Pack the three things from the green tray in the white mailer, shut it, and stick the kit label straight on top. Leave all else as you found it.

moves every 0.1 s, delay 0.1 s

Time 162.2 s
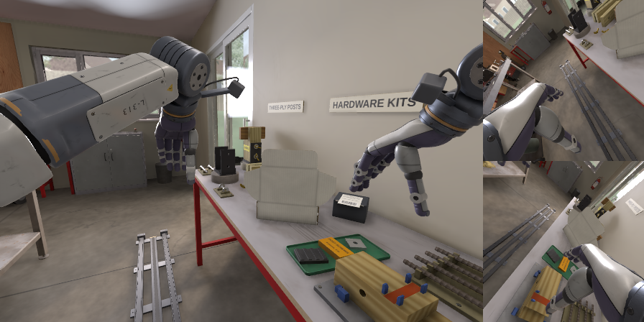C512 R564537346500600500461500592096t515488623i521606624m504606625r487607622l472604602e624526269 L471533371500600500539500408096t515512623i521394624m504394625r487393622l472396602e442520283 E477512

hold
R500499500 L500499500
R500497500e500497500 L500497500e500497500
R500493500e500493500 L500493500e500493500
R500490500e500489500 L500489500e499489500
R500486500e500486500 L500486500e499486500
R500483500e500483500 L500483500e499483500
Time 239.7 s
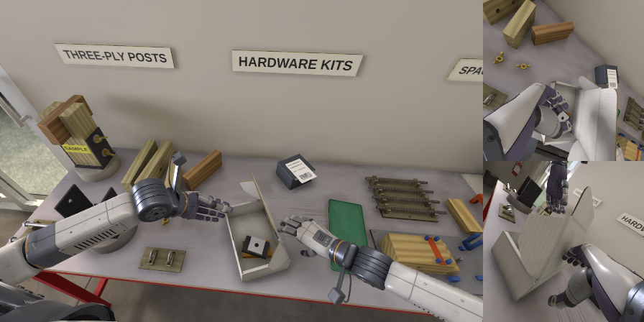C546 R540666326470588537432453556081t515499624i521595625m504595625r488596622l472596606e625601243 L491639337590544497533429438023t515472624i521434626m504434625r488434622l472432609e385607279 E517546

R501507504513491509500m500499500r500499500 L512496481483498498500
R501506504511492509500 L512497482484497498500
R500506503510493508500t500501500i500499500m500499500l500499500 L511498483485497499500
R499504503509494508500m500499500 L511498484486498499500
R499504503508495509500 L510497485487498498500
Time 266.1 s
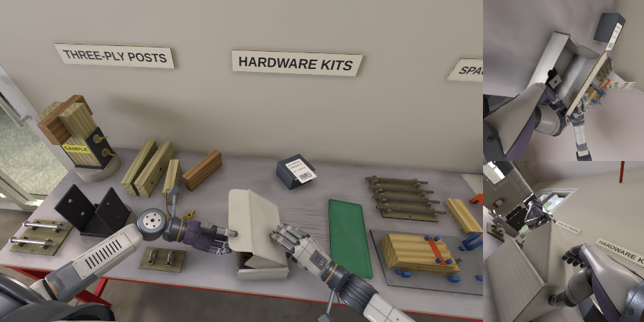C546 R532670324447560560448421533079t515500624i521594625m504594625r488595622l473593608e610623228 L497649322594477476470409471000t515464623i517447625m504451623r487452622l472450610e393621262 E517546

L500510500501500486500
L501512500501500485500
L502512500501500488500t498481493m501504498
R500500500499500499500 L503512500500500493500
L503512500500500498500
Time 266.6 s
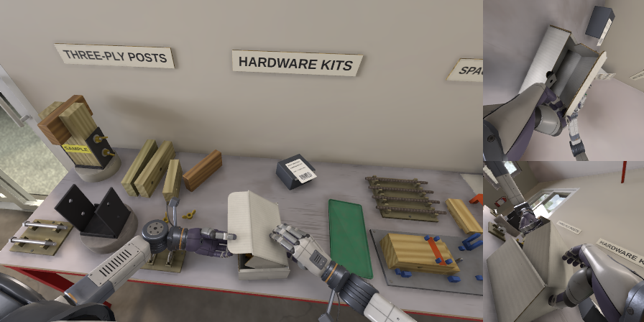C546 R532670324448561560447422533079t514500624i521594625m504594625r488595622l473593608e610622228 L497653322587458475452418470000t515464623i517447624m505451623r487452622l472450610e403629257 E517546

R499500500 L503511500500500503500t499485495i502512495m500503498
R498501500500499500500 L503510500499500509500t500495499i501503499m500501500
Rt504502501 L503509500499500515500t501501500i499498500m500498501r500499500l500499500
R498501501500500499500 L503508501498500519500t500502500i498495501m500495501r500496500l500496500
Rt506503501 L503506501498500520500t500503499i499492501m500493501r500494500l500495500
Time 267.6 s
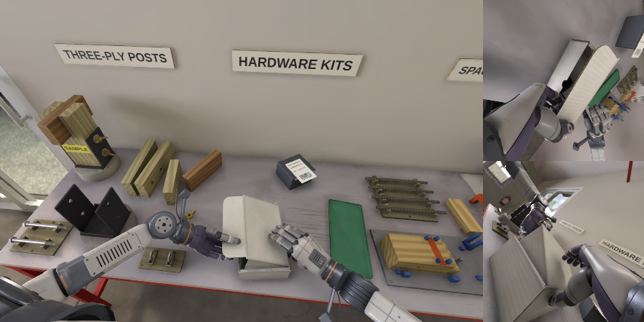C546 R532670324449563558443424533079t515500625i521594625m504594625r488595622l473593608e612621229 L498662323597503476496404473028t515480624i519435625m504437625r487437622l472433610e393620268 E517546

L500503501501500521500t500496500
R498500500500500500500 L500503501502501520500t500495500i501500500
R498500500500500499500 L501503501503502519500t500494500
Rt503501500 L502503501503502519500t500494500i501500500
R498501501499499499500 L502504501503502519500t501494500
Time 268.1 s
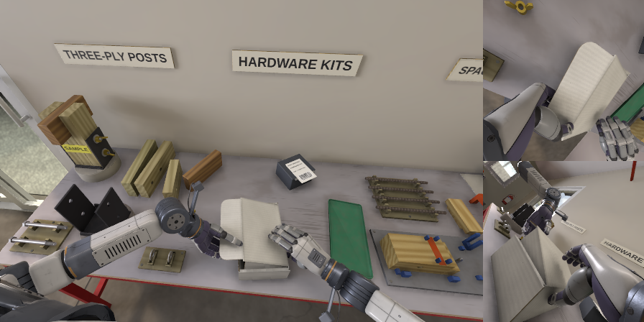C546 R532670324450565558442426533078t516501625i521594625m504594625r488595622l473593608e612621230 L497665323590536475528409470028t514477624i520434625m504435625r487434622l473432609e394617278 E517546

R498501501499499498500 L502504501503502519500t501495500
R498500500499499498500 L502503501502503517500i500501500r500504500l500504500
R498500500t502501500 L502502501501502511500t502490498i500505498m500502499r500506500l500506500
R498501500500500500500 Lt502484496i499509498m500504499
Lt502484496
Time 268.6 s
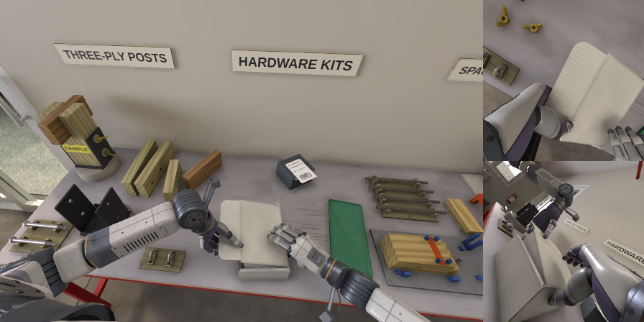C546 R531670324452567556439428533080t516499625i521594625m504594625r488595622l473593608e613619231 L497667324577559475550420466024t514474624i521436625m504435625r487438622l473436609e400620285 E517546

Rt502502500 Li500505499m500503499r500502500l500502500
Lt502490498i500501500r500502500l500502500
Lt501495499i500499500m500501500r500502500
R500500501t502501500 Lt501498500i500498501m500500501
R500500500500501501500l500502499 L500495499500501497500t501491498i500502500m500501501
R501500500500501502500 L499487499499501491500t502483494i500507498m501503499
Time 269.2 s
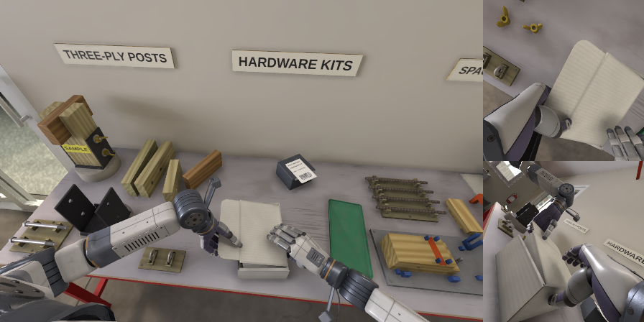C546 R531670324452567556439428533079t515500624i521594625m504594625r488595622l473593608e613620231 L497667324577559475550420466015t514469623i520440624m504439624r487441622l473439609e401620285 E517546

R502499499501503504500 L500481499498500487500t502478492i500510497m501505498
R503499498502505506500t499500500l499503499 L502479500497500485500i500508497e486490495
R504499497503506508500t498499500 L506479500497501484500t501486495i500510497m500505499r500503500l500503500
R506499497503507508500 L509479500497501484500i499512496m500504499l500504500
R505499498502506507500 L511482500496501484500t500487495m500504499r500504500
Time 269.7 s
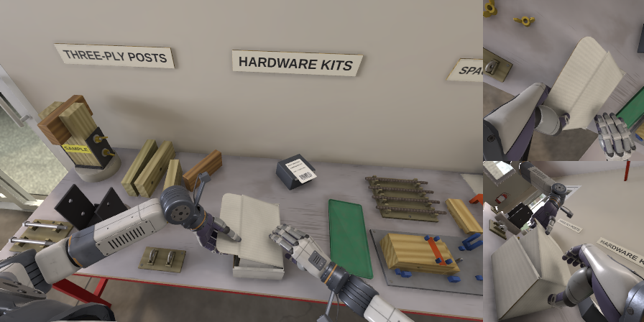C546 R532670323450562561447423535079t516500624i521594625m504594625r488595622l473594607e610623226 L499657323587540472531410469000t516458621i521443624m505444623r487442622l473440609e395616283 E517546

R503500498501504505500 L510485501497501485500t500485495i499514495m500504500r500503500l500503500
R502500499501502503500 L508490501497501486500t500484494m500503500r500503500
L506494500498500488500t500482492i500515494m500503499l500503500
R500500500 L504496500499500488500t500481492i500516494m500504499r500503500l500503500
L504498499500500487500
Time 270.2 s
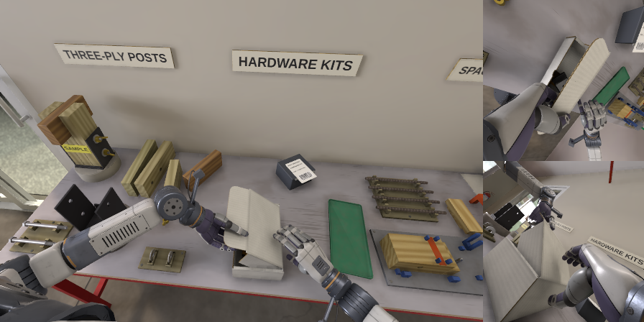C546 R534669322449556565456418536079t515500624i521594625m504594625r488595622l472595607e607626221 L503650323594516470508404474000t516459622i520444624m505448623r487447622l473445609e394617280 E517546

L503499500501500485500
L503500500501500483500t497479491
L503501500501500482500
L503502500501500481500
L503503500501500481500t495479490i497516493m500501499
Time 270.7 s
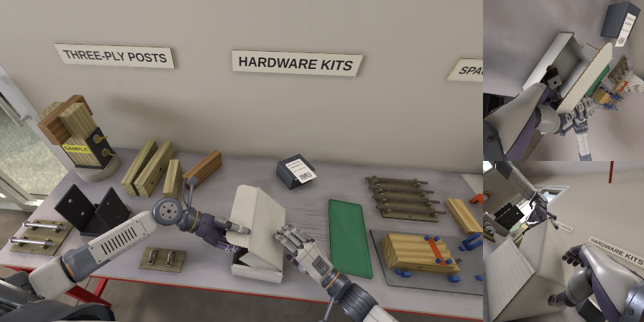C546 R534669322449556565456418536079t515500624i521594625m504594625r488595622l472595607e607626221 L505649323595492470483405474000t519461623i523444625m504450623r487449622l472447609e396621273 E517546

L503503500501500482500
L503503500501500482500t494478490i498514494
L504502499501500482500
Ri500499500 L504502499501500482500
L504503499500500482500t494479490
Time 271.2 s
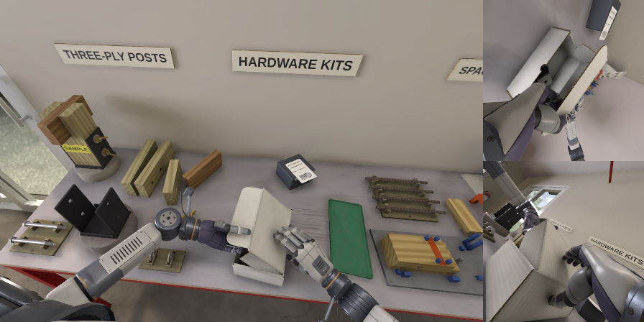C546 R534669322449556565456418536079t515500624i521594625m504594625r488595622l472595607e607626221 L506649323588464470456414473000t518461624i521444625m504451622r487449622l472447609e405629264 E517546

Ri501499501 L503502499500500486500
L502500499501500492500
hold
Ri501499500
hold
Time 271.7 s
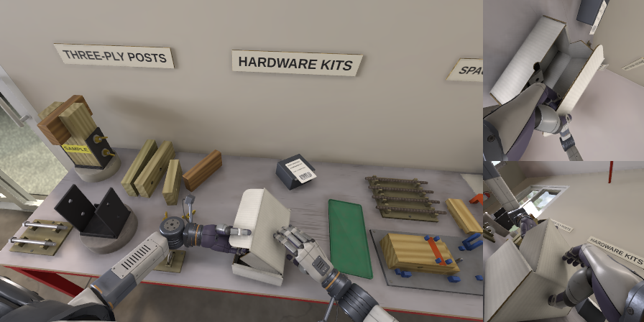C546 R534669322449556565456418536079t515500624i521594626m504594625r488595622l472595607e607626221 L506650323581449470441424473000t517461624i521445625m504451622r487449622l472447609e412633261 E517546

Ri501499500 L500499500501501500500t495485493i499509496
L500498501501500506500t498496498i500503499
L500496501501500511500t500501500i500499500m500499500r500499500l500499500
L499495501502499514500t500503500i501497500m500496500r500496500l500496500
R500500500500501500500 L499495502502499516500t500505500i500494500m500493501r500493500l500494500
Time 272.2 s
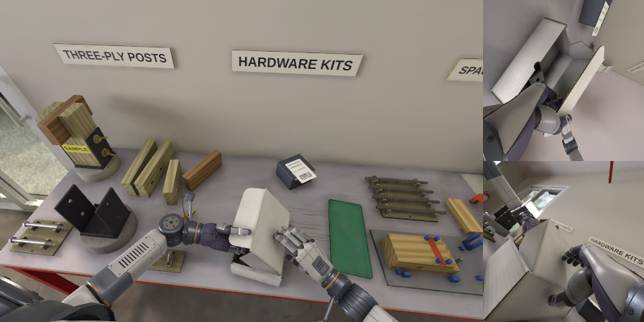C546 R534669322449556565456418536079t515500624i522593626m504594625r488595622l472595607e606626221 L507649323585456470448419473000t518462624i521444625m504451622r487449622l472447609e409631263 E517546

R500500500500503500500 L499495502501500517500t498508500i500492500m500489502r500487500l500491500
R500500499500505500500i499501500 L499495502501501518500t497508500i500492500m500490502r500491500l500492500
R499500498500508500500 L499495502501502518500t497506500m500493502r500493500l500492500
R499499498500510500500 L499495503501503518500i500500501
R499499497500511500500 L498495503501503519500t499499500m500498501
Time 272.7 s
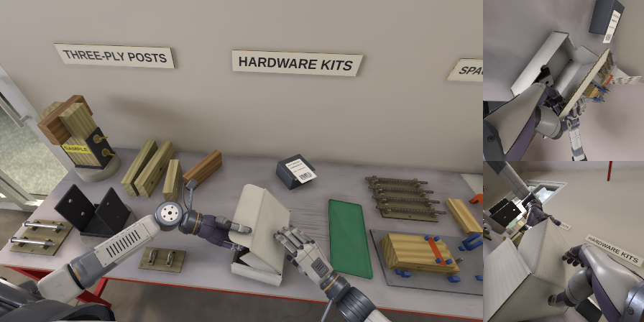C546 R534669322454556569458418539079t515500624i521594626m504594625r488595622l472595607e604628217 L507648324594484468474408471021t515472624i521434625m504438624r487437622l472436609e398623272 E517546

R500500498500511500500 L496494503501504519500t500498501
R499500498500509500500 L492492504500506516500
R500500499500508500500 L488491505499508513500
R500500499500505500500 L488492505499508508500
R500501499500503500500 L490493504499506503500
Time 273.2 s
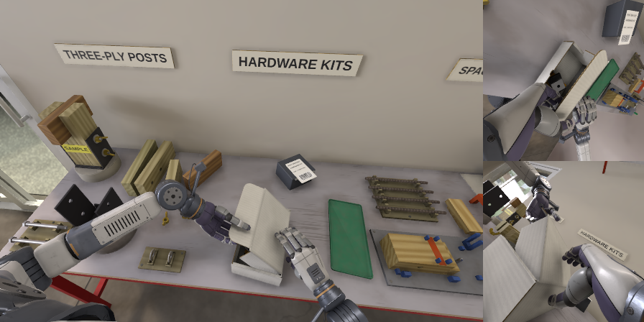C546 R534669321466556575465418546079t515500624i521594626m504594625r488595622l472595607e593633207 L503645326591512460500404471020t515471625i521436626m504437625r487435622l472433609e395615285 E517546

hold
R500500500500501500500 L498498500
hold
L500500500
Lt500498500i500503500r500501500l500501500
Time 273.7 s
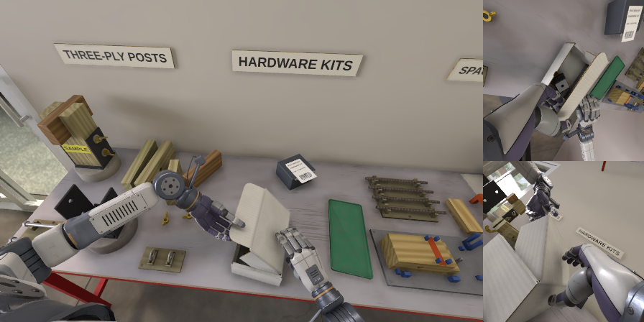C546 R534669321468556576467418547079t515500624i521594626m504594625r488595622l472595607e591633205 L501643327588514455501404472020t515471625i521436626m504436625r487435622l472433609e394613287 E517546

R499500500 L498501501500501499500t500494500i500507500m500504501r500505500l500505500
R498500500500501500500 L494502502m500504500
R497500500 L492503502499501498500t500494499i500508499m500505500r500505500l500504500
R497500500501501501500 Lt500494499i500508499m500506499r500505500l500504500
R498500500501501501500 L499501501499501498500t500495500i500507500m500505500r500505500l500504500
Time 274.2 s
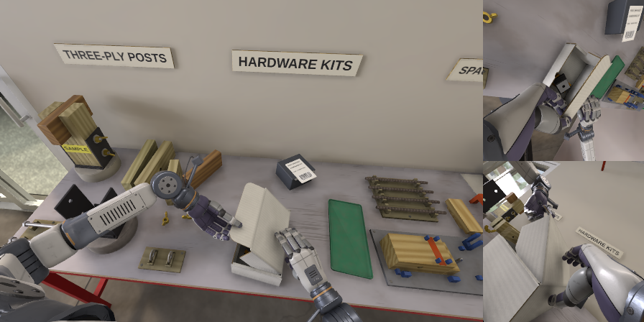C546 R533669321469556577467418547079t515500624i521594626m504594625r488595622l472595607e590634205 L499644327588512454498404472007t515464624i521444626m504441625r487441622l472438609e393612286 E517546

L501501501499500498500t500501500i500501500m500505500r500505500l500504500
L501501500499500496500m500504500r500505500l500504500
L500502499499500495500t500498499i500501499m500502500r500506500l500506500
R500500500 L500504500498500491500t501484495i499511497m500501499r500507500l500508500
R500500500500501501500 L501507500496500487500t502473490i499517494m500504497
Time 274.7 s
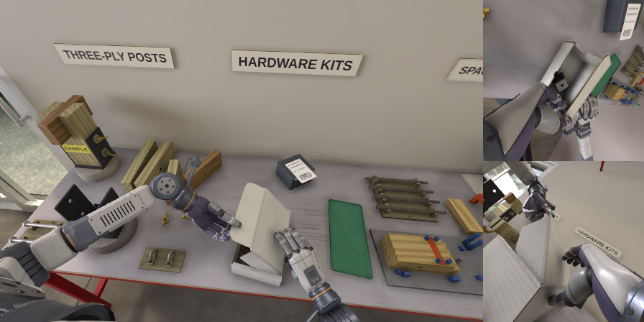C546 R533669321469555577469417547079t515500624i521594626m504594625r488595622l472595607e589634204 L499645327588505454492404474004t515465625i521445626m504447625r487449622l472446609e394614285 E517546

R500500500501501501500 L501510500495500483500t503467485i498520491m500506496
R500500500501501501500 L501511499495500482500i498521490
R501500500 L502512499496500482500i496522490
L503512499496500484500t501471486i497523490
R501500500500500501500 L503512499496500486500
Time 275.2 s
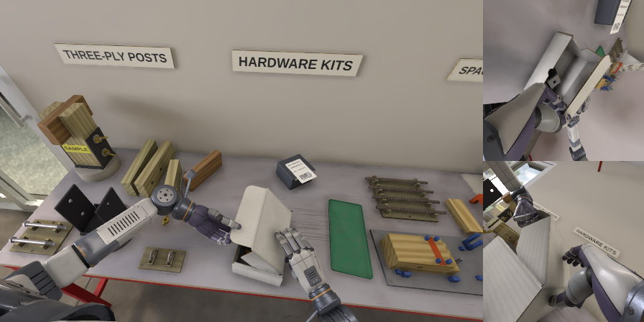C546 R533669321469554578470417546080t514499624i521594626m504594625r488595622l472595607e588635204 L499649327586476454465408482000t516460624i520446626m504450623r487453622l472451609e399621279 E517546

R500500500 L503512499497500488500
Rt502502501 L504512498498500492500
L504511498
L505510498500500500500
Rt504503501 L505509499501500502500t502472487i499520491
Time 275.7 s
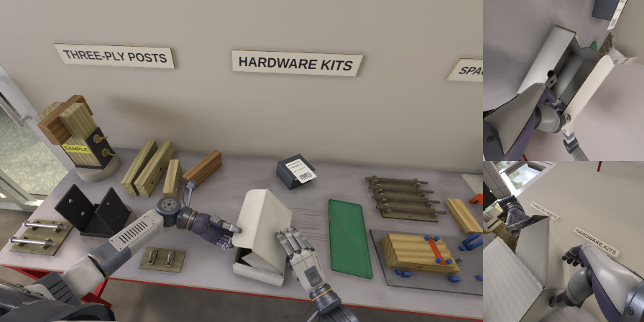C546 R534669321469554578470416546081t513498624i521594626m504594625r488595622l472595607e588634204 L500654327581462456452414486000t516461624i520447626m504450623r487453622l472451609e407628276 E517546

L505508499502500504500t501486495i500510496m500502499
R499500501500500500500t505503500 L504507499502500507500t500501500i500499500m500501500
R499500501500500499500 L503507499503500510500t500503500i499497500m500498500r500498500l500497500
R498501501499499499500t506503500 L502506500503501512500t500504500i500495500m500496500r500495500l499495500
R498500501499499499500 L502506500503501513500t500509500i499483501m500487501r499480502l499486501
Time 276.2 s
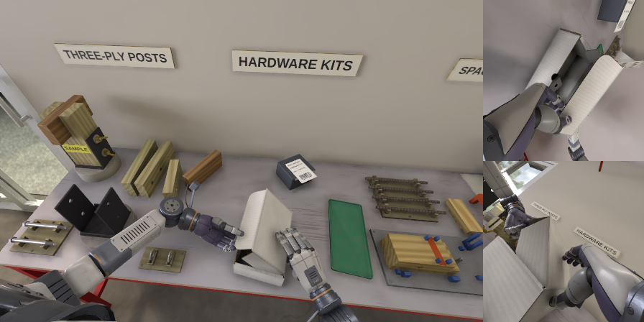C546 R534669321470555578469417547080t513499624i521594626m504594625r488595622l472595607e588634204 L501657327585471455460410483004t516466625i520446626m504449623r487452622l472450609e406627276 E517546

R498500501499499498500t506503501 L502506500504500513500t499509499i500488500r500484500l500484500
R497500501499499498500 L501506500504500515500t499507499i500493499m500490502r501488500l501488500
R497500501498498498500t506504501 L500505501505500516500r501496498l501493500
R497500501498498498500 L499504501505500518500t500498499l501497500
R497501501498498497500i501499500 L499504500505500519500t500495499m500499500
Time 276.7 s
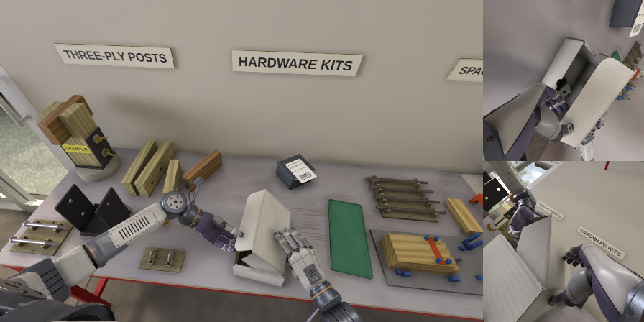C546 R533669322470558576465420548080t515499624i520594626m504594625r488595622l472595607e590634205 L502661327588495453482404476031t515480624i520434626m504435625r487434622l472433609e402623281 E517546

R497501501498499497500 L498503501506500519500t500494499
R497501501498499497500 L498503501507500519500t501494499
R496501501498499498500 L498503502508500518500t501494500
R496501501498498498500 L498503502509501518500t502494500
R497500501498498498500 L499504501510501517500t502494500
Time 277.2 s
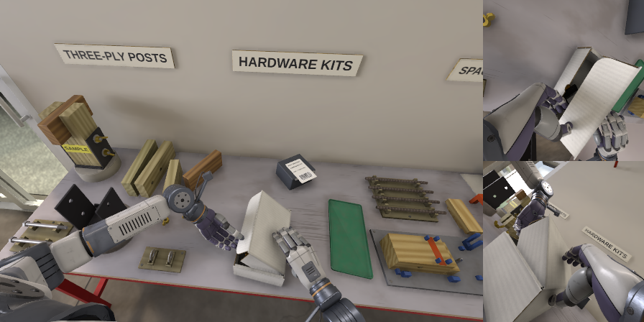C546 R533670322472562573459423550079t515500624i521594626m504594625r488595622l472595607e592633206 L500664328585528454512407466027t513476624i520434625m504434625r487434621l473432609e399617287 E517546

R497500501498499497500 L499503501510502517500t503494500
R497501501498499497500 L499503502510502517500
R497501501498499498500 L500503502510502517500
R497501501498499499500 L501503502507501513500t503498500
Rt506504500 L501501501504500507500
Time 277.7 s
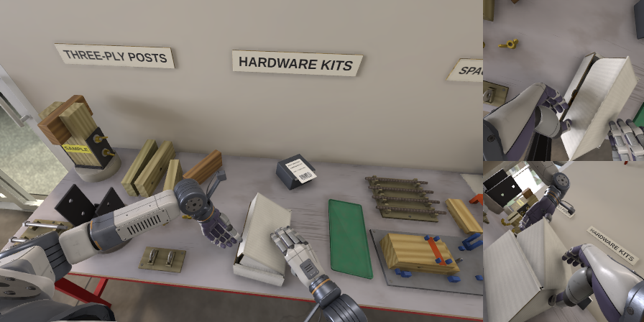C546 R532670322474566570454428551079t515500624i521594626m504594625r488595622l472595607e594632208 L498667328571557458535420451021t514470624i520434625m504434625r487434621l473432609e401616292 E517546

R498500500 Lt503501501
L501500500501500501500t504502501
Lt504503501
Rt505504501i500499500m500499500r500499500l500499500 L502500500t504504501
Rt505505501 L504500499
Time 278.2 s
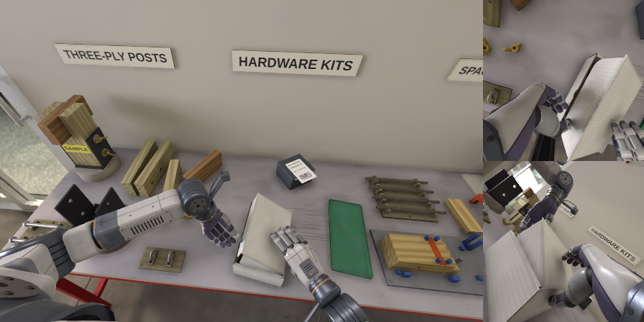C546 R532670322474567569453428552079t515500624i521594626m504594625r488595622l472595607e595632208 L498667329568560459537422449021t515470624i520434625m504434625r487434621l473432609e402616293 E517546

L505501499t503504501
R497501500499500499500 L504503500502500503500t503505501
R496501501498499497500t503504501r500496500l500497502 L501505501503501506500
R495501502496498495500r500499500l500500501 L499509501504501508500
R495502502495498494500t502503501r500496500l500497502 L499512501504501508500t502504500
